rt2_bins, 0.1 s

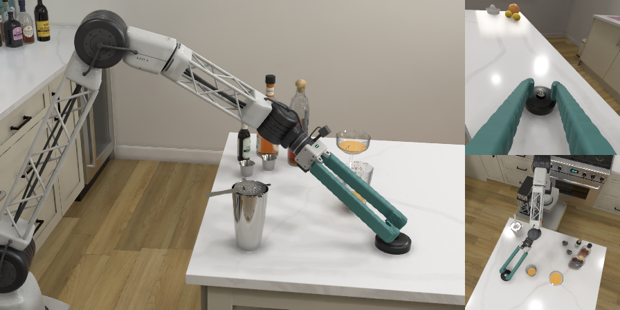R 153 -1069 971, -29 -80 -53, -94 34 0, 46. Camera -1350 -899 1800, 90 16 -40, 18 -98 2

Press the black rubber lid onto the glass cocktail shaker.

0 128 128 128 128 128 128 193
